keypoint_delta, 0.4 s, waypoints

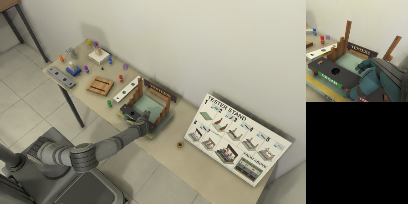R -66 1102 642, -36 88 32, 63 -2 78, 58, tips 13 4 105, 18 75 106, 3 75 106. Base. Camera 1171, 0 83 56, 100 0 0

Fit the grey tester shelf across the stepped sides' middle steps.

R504482498497500496503500504t500500500i500500500m500501500 B500500500
